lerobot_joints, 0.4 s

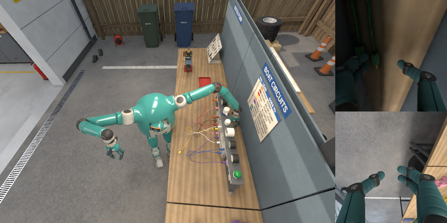R joints 125 109 -81 126 110 -100 -27, 341 -369 1155, 21 -9 -97, 33 94 -2, 28, tips 0 -23 145, 12 22 147, -12 22 147. L joints 87 111 -130 76 142 -44 -160, 259 704 834, 15 -6 -99, 37 93 0, 63, tips 0 23 145, 12 -58 146, -12 -58 146. Torso joints 466. Base. Camera 887 -97 2197, -60 15 -78, 32 95 -7
{"right_j1.pos": 125.0, "right_j2.pos": 108.9, "right_j3.pos": -80.5, "right_j4.pos": 125.5, "right_j5.pos": 110.1, "right_j6.pos": -99.8, "right_j7.pos": -26.7, "right_grip.pos": 22, "right_thumb_x.pos": 0.0, "right_thumb_y.pos": -22.8, "right_thumb_z.pos": 145.3, "right_index_x.pos": 11.5, "right_index_y.pos": 21.7, "right_index_z.pos": 146.7, "right_middle_x.pos": -11.5, "right_middle_y.pos": 22.5, "right_middle_z.pos": 147.1, "left_j1.pos": 87.4, "left_j2.pos": 111.1, "left_j3.pos": -129.7, "left_j4.pos": 76.0, "left_j5.pos": 142.4, "left_j6.pos": -43.6, "left_j7.pos": -159.5, "left_grip.pos": 50, "left_thumb_x.pos": 0.0, "left_thumb_y.pos": 22.7, "left_thumb_z.pos": 145.0, "left_index_x.pos": 11.5, "left_index_y.pos": -57.6, "left_index_z.pos": 146.4, "left_middle_x.pos": -11.5, "left_middle_y.pos": -57.5, "left_middle_z.pos": 146.5, "t1.pos": 466.4, "forward.pos": 0.0, "left.pos": 0.0, "turn_left.pos": 0.0}

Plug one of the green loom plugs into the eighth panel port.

{"right_j1.pos": 125.0, "right_j2.pos": 108.9, "right_j3.pos": -80.5, "right_j4.pos": 125.5, "right_j5.pos": 110.1, "right_j6.pos": -99.8, "right_j7.pos": -26.8, "right_grip.pos": 22, "right_thumb_x.pos": 0.0, "right_thumb_y.pos": -22.0, "right_thumb_z.pos": 145.5, "right_index_x.pos": 11.5, "right_index_y.pos": 21.6, "right_index_z.pos": 146.7, "right_middle_x.pos": -11.5, "right_middle_y.pos": 22.6, "right_middle_z.pos": 147.0, "left_j1.pos": 84.8, "left_j2.pos": 107.7, "left_j3.pos": -131.2, "left_j4.pos": 72.8, "left_j5.pos": 149.1, "left_j6.pos": -42.2, "left_j7.pos": -163.6, "left_grip.pos": 50, "left_thumb_x.pos": 0.0, "left_thumb_y.pos": 23.0, "left_thumb_z.pos": 145.1, "left_index_x.pos": 11.5, "left_index_y.pos": -57.6, "left_index_z.pos": 146.2, "left_middle_x.pos": -11.5, "left_middle_y.pos": -56.4, "left_middle_z.pos": 146.7, "t1.pos": 466.3, "forward.pos": 0.0, "left.pos": 0.0, "turn_left.pos": 0.0}
